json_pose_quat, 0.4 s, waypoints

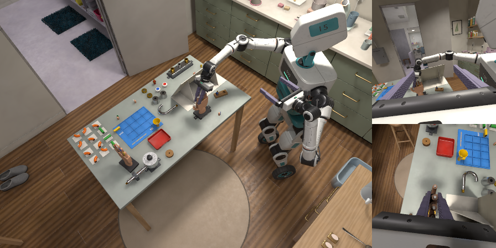R 691 -81 168, 35 21 -91, 53 -85 0, 22. L 326 146 472, 38 -92 -11, -92 -38 -2, 128. Base. Camera 871 992 1526, -4 -56 -83, -98 18 -7
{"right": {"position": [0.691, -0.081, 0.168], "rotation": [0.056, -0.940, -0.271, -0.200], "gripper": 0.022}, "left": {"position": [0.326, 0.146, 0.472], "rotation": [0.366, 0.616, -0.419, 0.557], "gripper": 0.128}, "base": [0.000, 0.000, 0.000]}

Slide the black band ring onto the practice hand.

{"right": {"position": [0.691, -0.082, 0.168], "gripper": 0.034}}
